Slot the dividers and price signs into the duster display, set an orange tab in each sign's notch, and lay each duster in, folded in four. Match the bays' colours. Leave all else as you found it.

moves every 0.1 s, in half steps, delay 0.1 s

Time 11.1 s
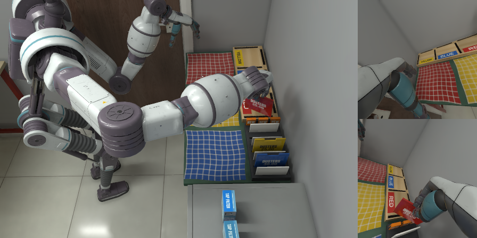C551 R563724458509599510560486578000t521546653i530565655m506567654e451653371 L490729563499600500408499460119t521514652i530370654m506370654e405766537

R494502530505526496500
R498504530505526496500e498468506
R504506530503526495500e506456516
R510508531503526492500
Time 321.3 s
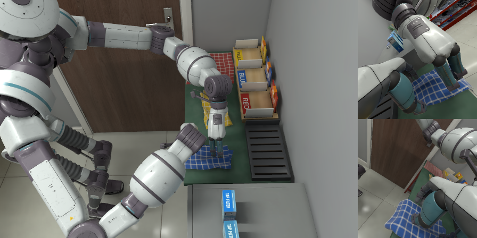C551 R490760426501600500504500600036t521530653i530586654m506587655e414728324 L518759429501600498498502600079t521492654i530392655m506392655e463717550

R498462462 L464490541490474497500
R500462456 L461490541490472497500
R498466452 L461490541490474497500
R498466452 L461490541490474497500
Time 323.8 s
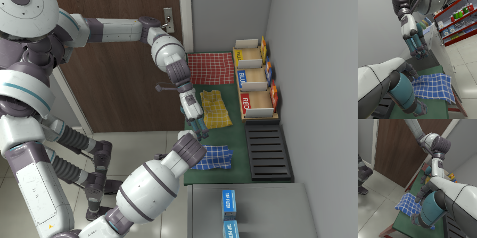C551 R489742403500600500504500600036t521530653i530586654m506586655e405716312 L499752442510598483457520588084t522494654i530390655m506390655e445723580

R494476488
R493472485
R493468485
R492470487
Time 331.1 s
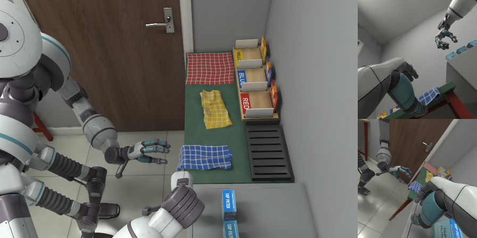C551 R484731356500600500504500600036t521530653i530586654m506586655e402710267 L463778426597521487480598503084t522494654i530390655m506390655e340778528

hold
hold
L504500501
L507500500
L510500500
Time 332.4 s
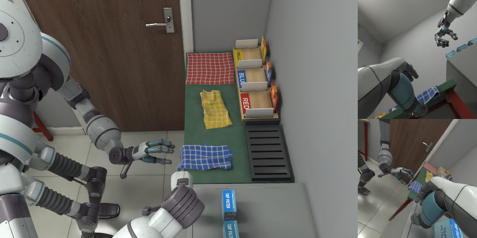C551 R484731356500600500504500600036t521530653i530586654m506586655e402710266 L468778426597521488480598503084t522494654i530390655m506390655e343780526

L511500498
L512502501
L512502501
L510502500
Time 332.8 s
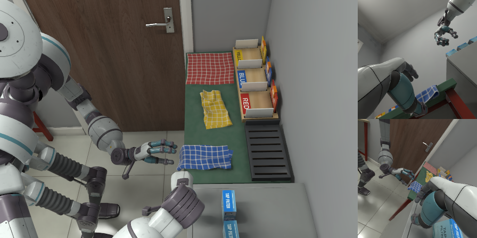C551 R484731356500600500504500600036t521530653i530586654m506586655e402710266 L471778426597521488480598502084t522494654i530390655m506390655e344780525

L510500500
L512500501
L513500499
L513502499
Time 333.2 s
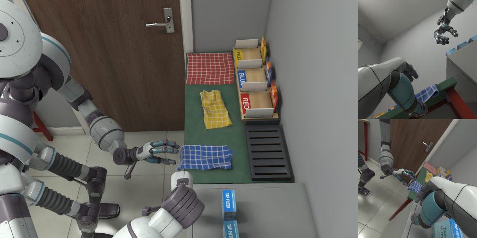C551 R484731356500600500504500600036t521530653i530586654m506586655e402710267 L473779426597521488480598502084t522494654i530390655m506390655e346781524

L512500501
L510500500
L511502498
L511502498
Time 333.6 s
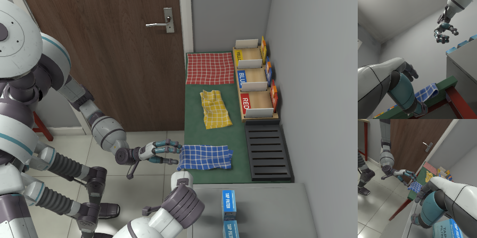C551 R484731356500600500504500600036t521530653i530586654m506586655e402710267 L476779426597521488480598502084t522494654i530390655m506390655e348781524

L512500501
L512500501
L511500498
L511500498
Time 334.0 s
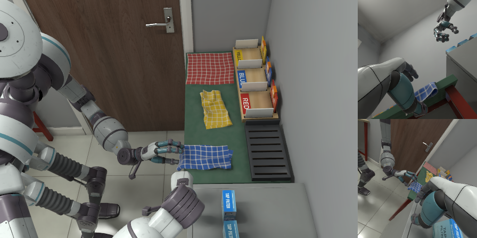C551 R484731356500600500504500600036t521530653i530586654m506586655e402710267 L478779426597521488480598502084t522494654i530390655m506390655e349782523

L510500500
L510500500
L510500500
L510500500
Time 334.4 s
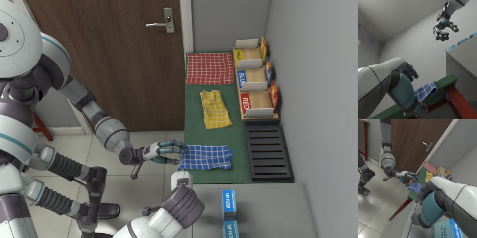C551 R484731356500600500504500600036t521530653i530586654m506586655e402710266 L481779426597521488480598502084t522494654i530390655m506390655e351782522

hold
L503502500
hold
L500500500
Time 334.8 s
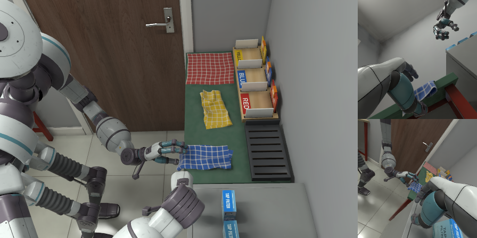C551 R484731356500600500504500600036t521530653i530586654m506586655e402710267 L482779426597521488480598502084t522494654i530390655m506390655e352782522

Lm500502500
L497500500t500496500i500504500m500505500
Lt500492500i500507500m500509500
L497500500t500490500i500510500m500510500
L497500500t500490500i500511500m500511500
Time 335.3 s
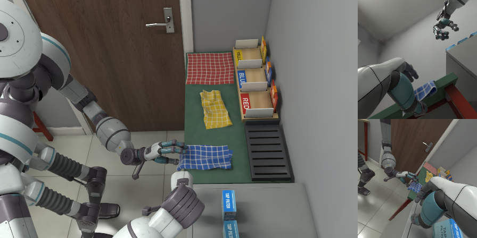C551 R484731356500600500504500600036t521530653i530586654m506586655e402710267 L482779426597521488480598502077t522491654i530393655m506395655e352782522

L496500499t500491500i500511500m500511500
L496500499t500491500i500511500m500506500
L496500499t500491500i500506500m500505500
L497500500t500502500i500502500m500501500
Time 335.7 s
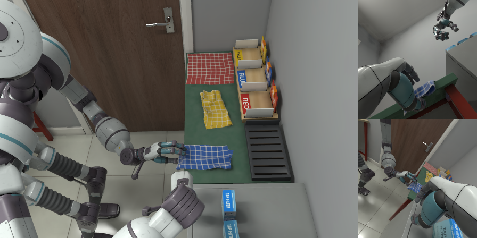C551 R484731356500600500504500600036t521530653i530586654m506586655e402710266 L481779426597521488479598502052t522479654i530407655m506408655e351782522

L497500500500502503500t500496499i500505499m500505499
L497500500t500499500i500502500m500502500
L494500501500500500500t500499500i500501500m500501500
Lt500491499i500506499m500502500
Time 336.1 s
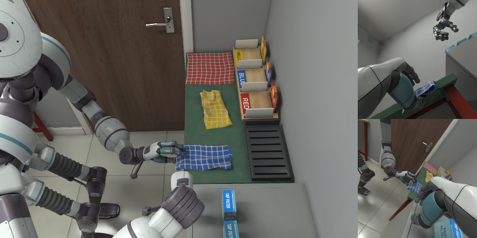C551 R484731356500600500504500600036t521530653i530586654m506586655e402710266 L480779426597522487478598503043t522475653i530412654m506411654e351782523

L497500500t500498500i501500500m500501500
L497498500t500496500i500503500m500501500
Lt499502500i500496500m500499500
Li500498500
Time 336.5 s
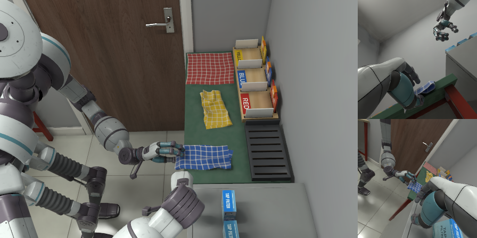C551 R484731356500600500504500600036t521530653i530586654m506586655e402710266 L479779426597521488479598503038t522471653i530414655m506412654e350782523

hold
hold
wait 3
L498500499t500497500i500503500m500503500
L497500500t500495500i500505500m500505500
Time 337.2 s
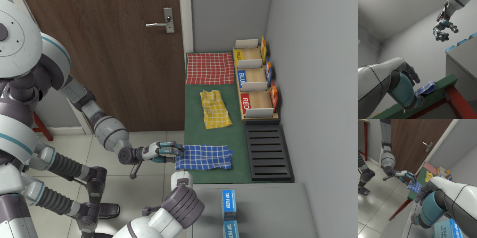C551 R484731356500600500504500600036t521530653i530586654m506586655e402710266 L479779426597521488479598503040t521473653i530412654m506412654e350782523

L496500499
L496500499t500496500i500505500m500505500
L496500499t500496500i500505500m500505500
L496500502i500505500m500505500
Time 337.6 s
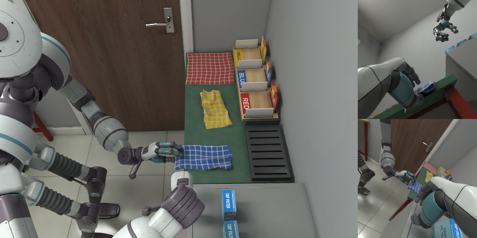C551 R484731356500600500504500600036t521530653i530586654m506586655e402710266 L479779426597521488479598503030t521468653i530417655m506417654e350781523

L496500502t500496500i500505500m500505500
L497500500t500496500i500505500m500505500
L498500499500500497500t500496500i500505500m500505500
Lt500496500i500505500m500505500
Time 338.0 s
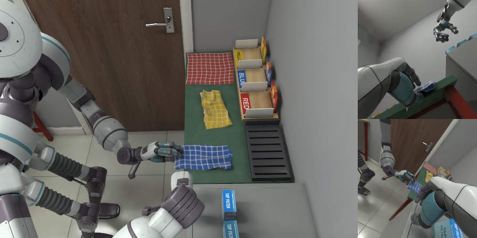C551 R484731356500600500504500600036t521530653i530586654m506586655e402710266 L478779426597521488479598503019t521463653i530424655m506423654e349781524

L500500500500500500500t500496500i500505500m500505500
Lt500496500i500505500m500505500
Lt500496500i500505500m500505500
Lt500496500i500506500m500505500
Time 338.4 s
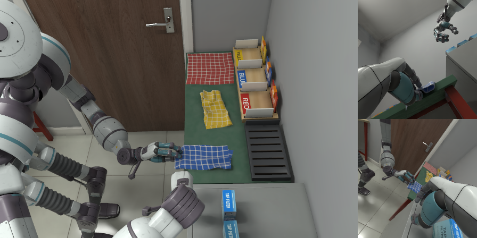C551 R484731356500600500504500600036t521530653i530586654m506586655e402710267 L478779426597521488479598502009t522459653i530430655m506429655e349781524

Lt500495500i500506500m500505500
Lt500495500i500506499m500505500
Lt500495500i500505499m500506500
Lt500494500
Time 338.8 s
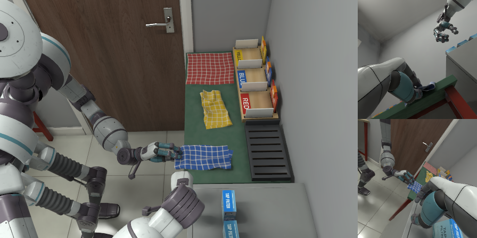C551 R484731356500600500504500600036t521530653i530586654m506586655e402710266 L478779426597521488479598503000t522455654i530435655m506435655e349781524

Lt500493498i499505498m500502499
Lt501483495i499512496m501505497
Lt502474490i499518492m501509495
Lt503472489i499520491m501510495
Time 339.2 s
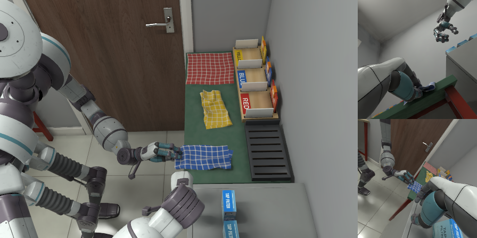C551 R484731356500600500504500600036t521530653i530586654m506586655e402710266 L478779426597521488479598503000t521454654i530435655m506438655e349781524

Li497519492
hold
Lt504474490
L500498500
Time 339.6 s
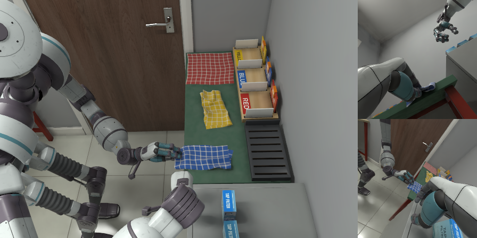C551 R484731356500600500504500600036t521530653i530586654m506586655e402710267 L478779426597521488479598502000t519453654i525436655m506440654e349781524

L502492501
L504486501500500503500e491502496
L506474502501500506500
L507466500501500508500
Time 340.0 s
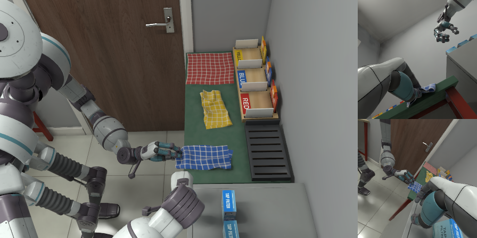C551 R485731356500600500504500600036t521530653i530586654m506586655e402710266 L478777426597521488479598503000t519454654i526437655m506439654e349781523

L512460501502500511500
L512458501501500513500
L515454503501500513500
L516454502502500514500
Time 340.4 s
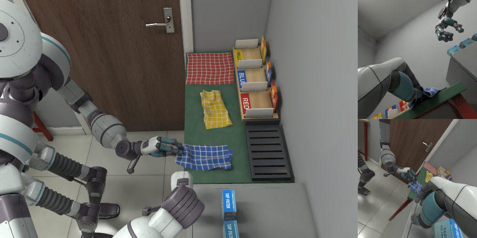C551 R484731356500600500504500600036t521530653i530586654m506586655e402710266 L480770426595529488471596504000t519454654i526437655m506440654e346782521

L519456501502500514500
L520456502501500516500
L520454502501500516500e527506490
L520456499503500517500
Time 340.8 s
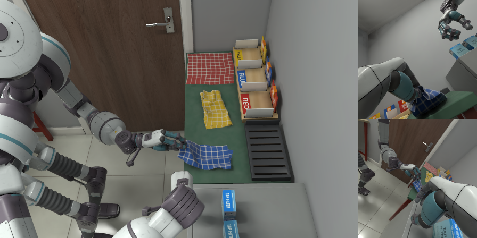C551 R484731356500600500504500600036t521530653i530586654m506586655e402710266 L484760426591540488461592505000t519454654i526437655m506440654e345784515

L522456501503500517500
L522458501503500517500
L522458501501500516500
L520458499501500516500e575490512
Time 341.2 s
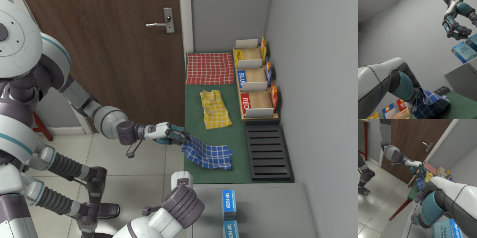C551 R484731356500600500504500600036t521530653i530586654m506586655e402710267 L489751426585551489450586506000t519454654i526437655m506440654e357785516

L522458501503500517500
L522458503503500517500
L524458505503500517500
L525458503501500516500
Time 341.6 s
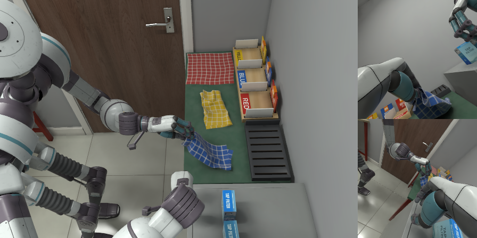C551 R484731356500600500504500600036t521530653i530586654m506586655e402710267 L493743427579561490440579508000t518455654i526438654m506440654e372782518

L527460504501500516500
L525460506503500517500e580478498
L527460507503502517500e582476499
L527460507501500516500e577476491
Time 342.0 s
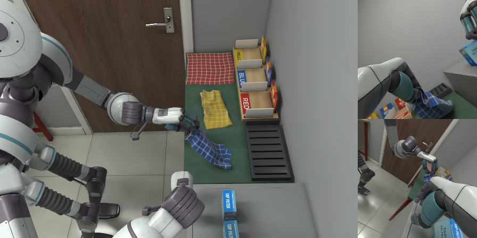C551 R484731356500600500504500600036t521530653i530586654m506586655e402710267 L498734428571570491431572509000t518455654i526438654m506440654e389779516

L527460507501500516500
L527460507503500517500
L527462507503500517500
L527460507501500516500
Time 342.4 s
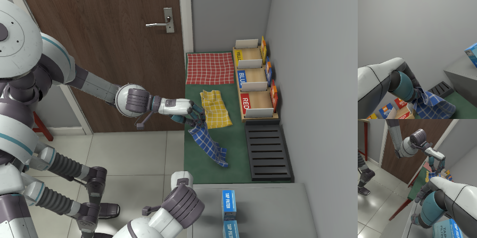C551 R484731356500600500504500600036t521530653i530586654m506586655e402710267 L504726429563578492423563510000t518455654i526439654m506440654e405774514

L528460505501500516500
L528460505503500517500
L528460505504500515500
L527462507502500514500
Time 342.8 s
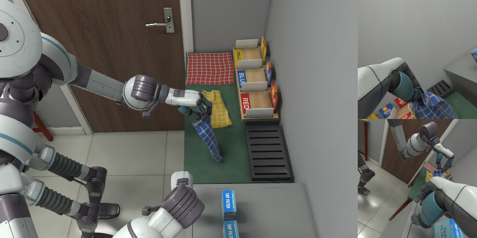C551 R484731356500600500504500600036t521530653i530586654m506586655e402710267 L509718430553585493416553511000t518455654i526439654m506440654e419767509

L523466506502500514500
L519470504501500513500
L515476503501500508500e535472493
L510486503501500506500
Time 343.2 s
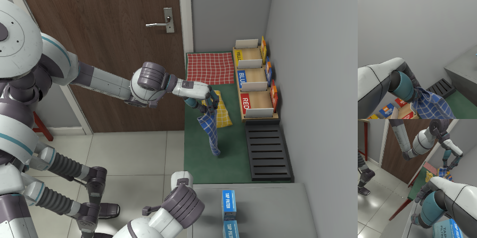C551 R484731356500600500504500600036t521530653i530586654m506586655e402710267 L514711432544590494411544512000t517455654i526439654m506440654e430760505

L503494502
hold
hold
hold
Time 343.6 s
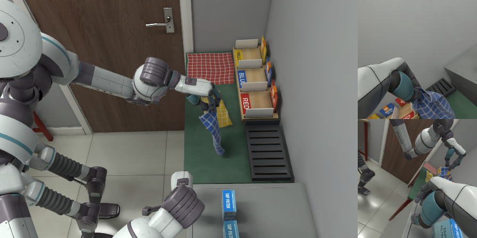C551 R484731356500600500504500600036t521530653i530586654m506586655e402710267 L515709432542591494410542512000t517455654i526439654m506440654e433758505

hold
hold
hold
hold
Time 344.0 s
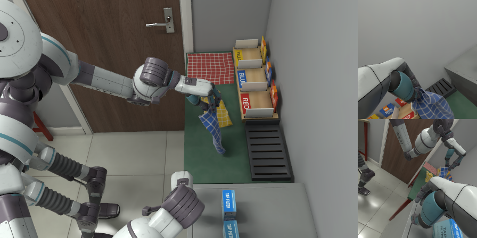C551 R484731356500600500504500600036t521530653i530586654m506586655e402710266 L515709432542591494410542512000t517455654i526439654m506440654e433758505

hold
hold
hold
hold
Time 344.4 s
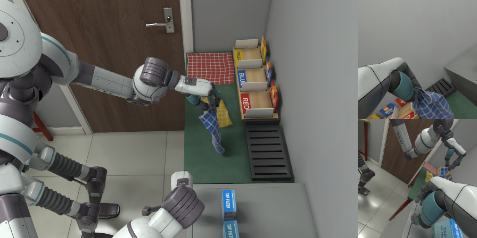C551 R484731356500600500504500600036t521530653i530586654m506586655e402710266 L515709432542591494410542512000t517455654i526439654m506440654e433758505

hold
hold
hold
hold
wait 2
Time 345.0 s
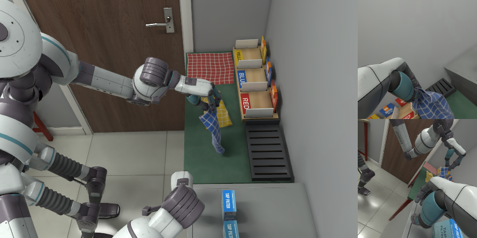C551 R484731356500600500504500600036t521530653i530586654m506586655e402710266 L515709432542591494410542512000t517455654i526439654m506440654e433758505

hold
hold
L503500507
L504498518
L505498531
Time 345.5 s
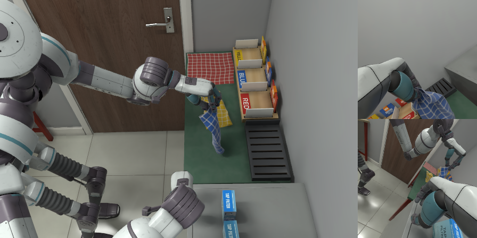C551 R484731356500600500504500600036t521530653i530586654m506586655e402710266 L515709433542591494410542512000t517455654i526439654m506440654e433758505

L507498539
L508496547
L509496553
L509496556
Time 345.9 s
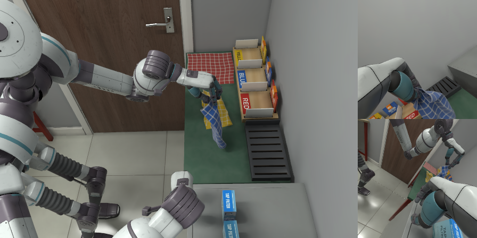C551 R484731356500600500504500600036t521530653i530586654m506586655e402710266 L517708442542591494410542512000t517455654i526439654m506440654e431757510

L509498556
L509496556503498500500
L509496553
L511496554
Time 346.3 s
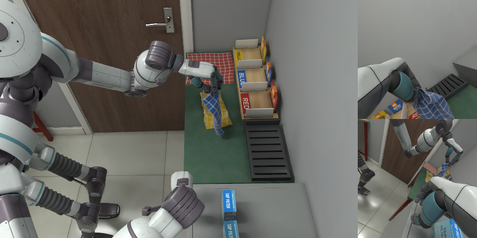C551 R484731356500600500504500600036t521530653i530586654m506586655e402710266 L519707454542591495410542512000t517455654i526439654m506440654e428757518

L509498556
L509496556
L509496556
L511498554
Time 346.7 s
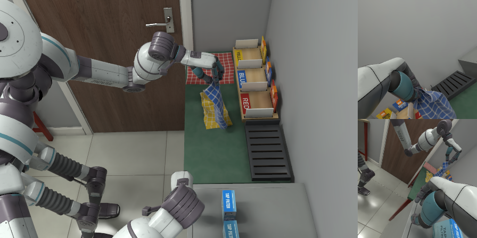C551 R484731356500600500504500600036t521530653i530586654m506586655e402710266 L521707466542591495410542512000t517455654i526439654m506440654e424755526

L511498554
L512500555
L512502555
L511500554
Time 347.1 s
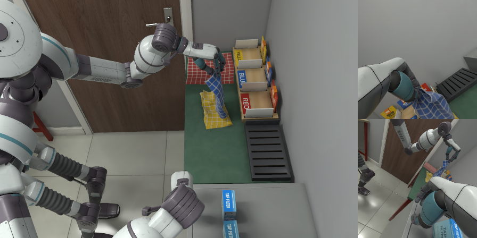C551 R484731356500600500504500600036t521530653i530586654m506586655e402710266 L523706478542591495410542512000t517455654i526439654m506440654e420754532

L512500555
L512502555
L512502555
L512500555
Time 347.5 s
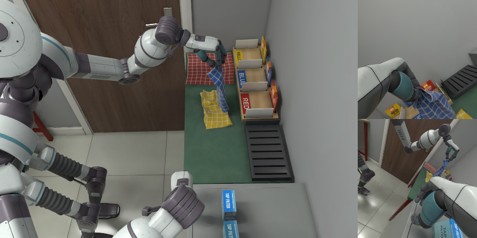C551 R484731356500600500504500600036t521530653i530586654m506586655e402710266 L526707490542591495410542511000t517455654i526439654m506440654e416753538

L511500554
L512500555
L512502555
L512502555
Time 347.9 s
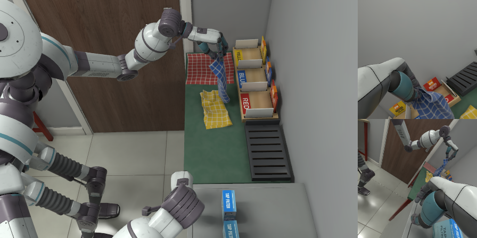C551 R484731356500600500504500600036t521530653i530586654m506586655e402710266 L528707502542591495410542511000t517455654i526439654m506440654e412751544

L512500555
L512500553
L513502554
L516502553
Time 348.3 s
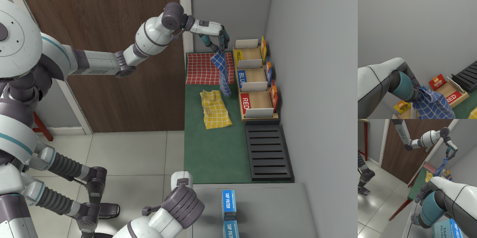C551 R484731356500600500504500600036t521530653i530586654m506586655e402710266 L531707514542590495410543511000t517455654i526439654m506440654e409749548

L520504551
L527504549
L530506544
L529504538
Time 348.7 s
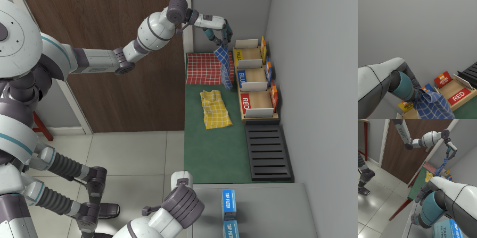C551 R484731356500600500504500600036t521530653i530586654m506586655e402710266 L536707525542590495410543511000t517455654i526439654m506440654e408747552

L526504533
L520502527
L513504519
L506502509
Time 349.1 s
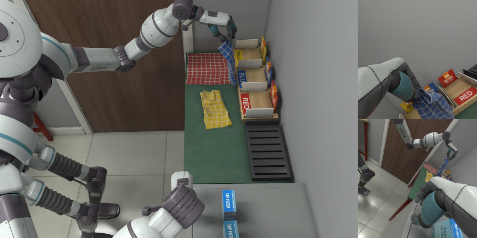C551 R484731356500600500504500600036t521530653i530586654m506586655e402710266 L541708531542590495410543511000t517455654i526439654m506440654e409744553

hold
hold
L500500500
hold
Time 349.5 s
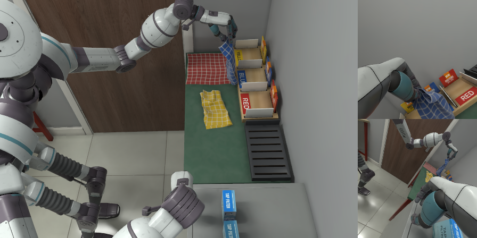C551 R484731356500600500504500600036t521530653i530586654m506586655e402710267 L541709532542590495410543511000t517455654i526439654m506440654e410744553

hold
hold
hold
hold
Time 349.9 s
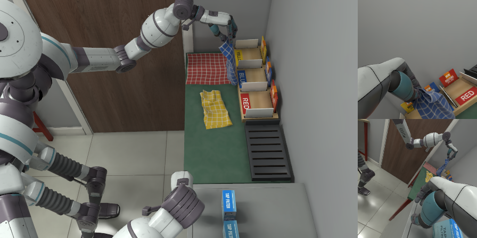C551 R484731356500600500504500600036t521530653i530586654m506586655e402710267 L541709532543590495410543511000t517455654i526439654m506440654e410744553

hold
hold
L503502500
L507504500
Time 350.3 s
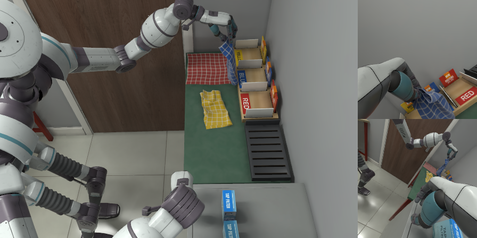C551 R484731356500600500504500600036t521530653i530586654m506586655e402710267 L541709532543590495410543511000t517455654i526439654m506440654e410744553

L513506499
L516508499
L518508498
L521510498
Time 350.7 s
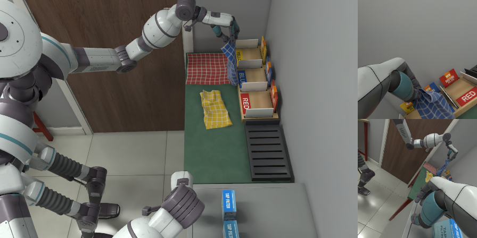C551 R484731356500600500504500600036t521530653i530586654m506586655e402710267 L544710532542590495410543511000t517455654i526439654m506440654e411744552

L521512498
L521512498502500501500
L523510499
L523510499500500500500
